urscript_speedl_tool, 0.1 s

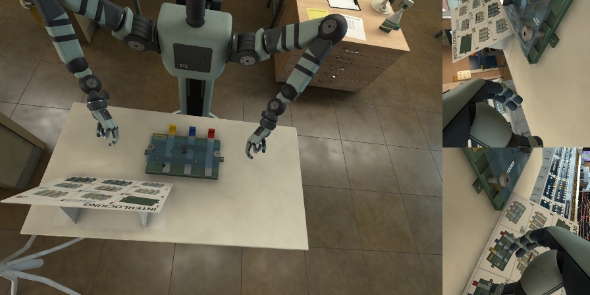R -343 793 369, -33 76 -56, 86 0 -50, 50, tips 13 8 104, 20 70 105, 6 71 105, -9 34 55. L 253 796 343, 27 77 -58, 90 1 43, 50, tips 13 -8 104, 20 -71 106, 5 -71 105, -8 -34 55. Base. Camera 923, 12 91 41, 99 -13 0

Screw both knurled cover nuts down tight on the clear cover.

speedl(in_tool([0.010, -0.003, 0.001, 0.00, 0.00, 0.00]), a=5) # right
rq_move(97) # right
set_thumb([0.000, 0.000, 0.000]) # right
set_index([0.000, 0.000, 0.000]) # right
set_middle([0.000, 0.000, 0.000]) # right
set_ring([0.000, 0.000, 0.000]) # right
speedl(in_tool([0.000, 0.000, 0.000, 0.00, 0.00, 0.00]), a=5) # left
rq_move(96) # left
set_thumb([0.000, 0.000, 0.000]) # left
set_index([0.000, 0.000, 0.000]) # left
set_middle([0.000, 0.000, 0.000]) # left
set_ring([0.000, 0.000, 0.000]) # left
set_base([0.000, 0.000, 0.00])
